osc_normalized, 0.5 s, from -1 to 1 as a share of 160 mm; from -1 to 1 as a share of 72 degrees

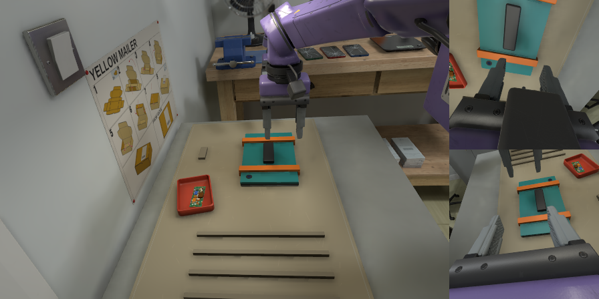R 477 -169 134, -2 89 -45, 100 2 0, 70. L 484 0 115, 0 0 -100, -100 1 0, 57. Base. Camera 522 568 449, 14 -82 -55, -99 -10 -10

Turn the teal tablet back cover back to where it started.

[-0.004, -0.004, 0.006, 0.000, 0.000, 0.000, -0.49, -0.053, 0.062, 0.063, 0.000, 0.000, 0.000, -0.49, 0.000, 0.000, 0.000]
